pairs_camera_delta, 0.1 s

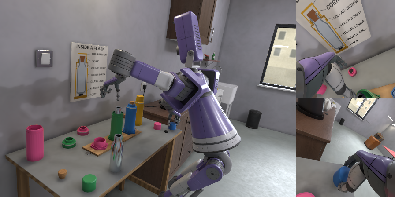R 188 198 1455, -13 96 25, 84 -2 54, 49, tips 15 14 124, 24 77 125, 6 79 125, -10 41 63. L -227 -8 1151, -12 96 25, 94 20 -29, 85, tips 15 3 124, 24 -97 125, 6 -97 125, -10 -40 66. Base. Camera 571, 13 -96 -24

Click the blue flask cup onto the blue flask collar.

R: position x=-13 y=-28 z=-15 rotation rx=+0.9 ry=-6.9 rz=-1.8 grip=-15 thumb thumb_x=+3 thumb_y=+38 thumb_z=-11 index index_x=-2 index_y=-21 index_z=-5 middle middle_x=-1 middle_y=-20 middle_z=-6 ring ring_x=+0 ring_y=+0 ring_z=-2 | L: position x=-38 y=+17 z=-27 rotation rx=-0.4 ry=+3.3 rz=+0.8 grip=-1 thumb thumb_x=+0 thumb_y=-1 thumb_z=+0 index index_x=+0 index_y=+0 index_z=+0 middle middle_x=+0 middle_y=+0 middle_z=+0 ring ring_x=+0 ring_y=+0 ring_z=+0
